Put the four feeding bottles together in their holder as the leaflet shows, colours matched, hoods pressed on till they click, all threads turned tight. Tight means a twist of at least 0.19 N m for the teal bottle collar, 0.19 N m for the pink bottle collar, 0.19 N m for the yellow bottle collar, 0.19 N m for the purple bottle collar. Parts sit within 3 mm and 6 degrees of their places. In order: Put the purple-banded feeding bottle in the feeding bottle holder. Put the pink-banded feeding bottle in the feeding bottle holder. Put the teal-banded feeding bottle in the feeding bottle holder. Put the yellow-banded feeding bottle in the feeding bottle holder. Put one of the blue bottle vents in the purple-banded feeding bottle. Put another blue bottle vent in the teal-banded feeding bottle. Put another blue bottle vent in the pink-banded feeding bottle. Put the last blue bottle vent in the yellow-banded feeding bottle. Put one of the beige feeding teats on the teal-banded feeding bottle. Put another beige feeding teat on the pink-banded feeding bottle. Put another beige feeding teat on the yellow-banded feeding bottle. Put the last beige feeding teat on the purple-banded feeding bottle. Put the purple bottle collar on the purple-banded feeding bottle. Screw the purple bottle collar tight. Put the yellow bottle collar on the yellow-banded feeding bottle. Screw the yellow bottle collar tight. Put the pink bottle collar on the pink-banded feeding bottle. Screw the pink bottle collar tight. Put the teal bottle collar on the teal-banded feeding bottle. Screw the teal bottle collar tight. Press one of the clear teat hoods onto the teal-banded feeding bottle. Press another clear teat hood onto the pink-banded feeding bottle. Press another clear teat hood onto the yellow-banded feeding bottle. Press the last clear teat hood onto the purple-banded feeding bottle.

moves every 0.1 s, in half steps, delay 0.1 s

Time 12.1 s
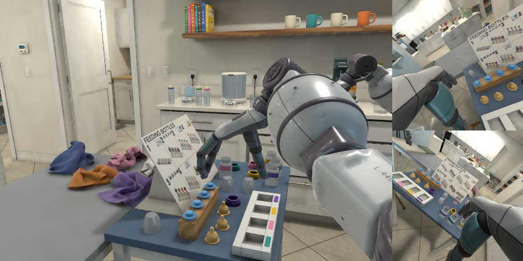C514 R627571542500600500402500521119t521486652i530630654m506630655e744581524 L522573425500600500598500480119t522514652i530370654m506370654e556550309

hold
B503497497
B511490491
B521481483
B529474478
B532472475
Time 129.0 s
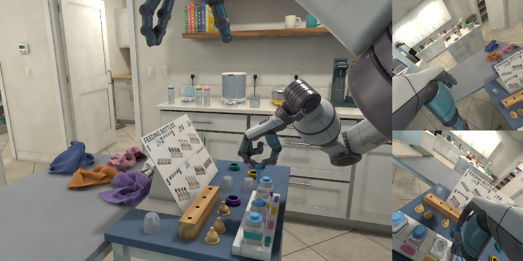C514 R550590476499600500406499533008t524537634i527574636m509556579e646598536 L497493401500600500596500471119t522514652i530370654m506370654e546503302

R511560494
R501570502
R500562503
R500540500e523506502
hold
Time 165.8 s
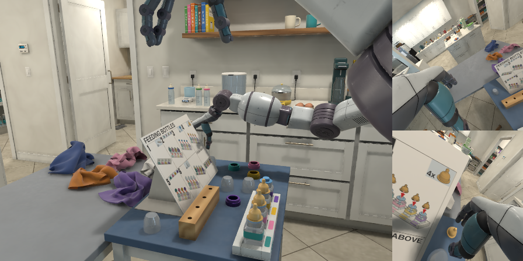C514 R499615605501600498417502556059t521518653i530597655m505597654e625569546 L496493401500600500596500471119t522514652i530370654m506370654e546503302

R481554521
R495534507
R497514500
hold
hold
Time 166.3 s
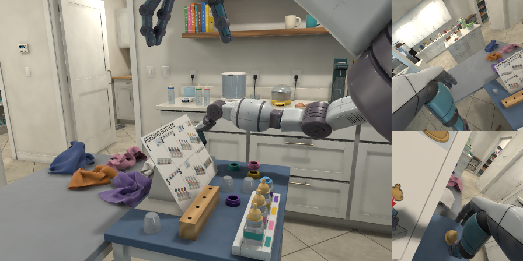C514 R496622608500600499417501556059t521518653i530597655m505597654e621569544 L497493401500600500596500471119t522514652i530370654m506370654e546503302

hold
hold
R497516500t500502500i500498500m500498500
R497530500t500505500i500495500m500495500
R499538498t500505500i500495500
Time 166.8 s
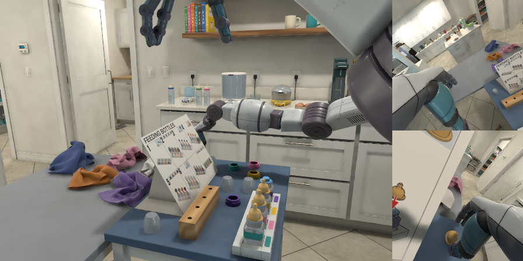C514 R496624608500600500417500556057t521519653i530596655m505597654e620569543 L497493401500600500596500471119t522514652i530370654m506370654e546503302

R500530500t500505500i500494500m500495500
R500516500t500504500i500494500m500495500
Rt500504500i500494500m500495500
Rt500503500i500494500m500495500
R500500500t500504500i500494500m500495500
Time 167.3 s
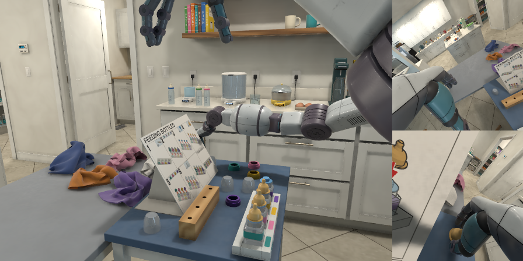C514 R496629607500600500417500556042t522526653i529587655m505588654e620570542 L497493401500600500596500471119t522514652i530370654m506370654e546503302

Rt500504500i500494500m500495500
Rt500504500i500494500m500495500
Rt500504500i500494500m500495500
Rt500504500i500494500m500495500
Rt499500500i500499500m500495500
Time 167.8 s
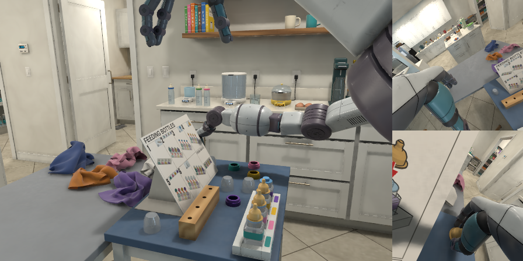C514 R496629607500600500417500556029t522531653i529579655m506581654e620570542 L496493401500600500596500471119t522514652i530370654m506370654e546503302

Rm500495500
Rm500495500
Rt500506499i500495499m500500499
Rt501510498i500493498m500500499
Rt501508499i500495499
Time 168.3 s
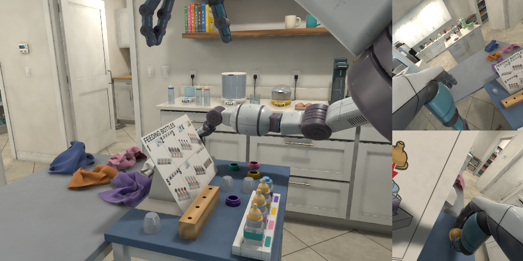C514 R496629607500600500417500556026t521530653i529577655m505577655e620570542 L497493401500600500596500471119t522514652i530370654m506370654e546503302

hold
Rt501507499i500495499m501498499
hold
R502486499
R503460497t501507499
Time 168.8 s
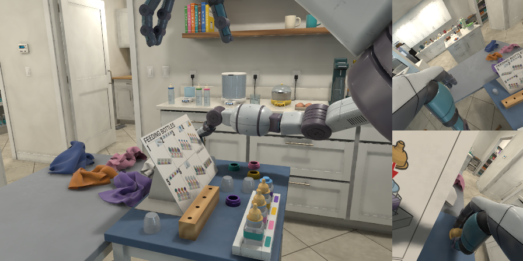C514 R496629607500600500417500556025t521532653i530576655m506577654e620570542 L496493401500600500596500471119t522514652i530370654m506370654e546503302

R516434487e534496526
R531418472e557502536
R549420452499498498500t501507498i500495498
R560430438499494498500t501508498i500494498
R567442427499492498500t501509498m500498499
